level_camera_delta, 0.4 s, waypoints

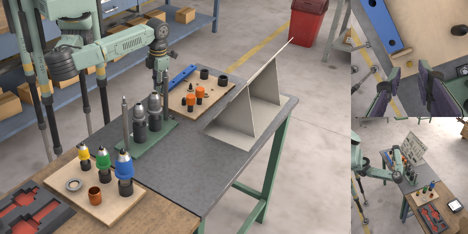R -54 762 1256, 0 100 0, 53 0 -85, 29. Base. Camera 1633, 1 59 81, 100 -2 0

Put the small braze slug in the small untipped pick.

R500538499
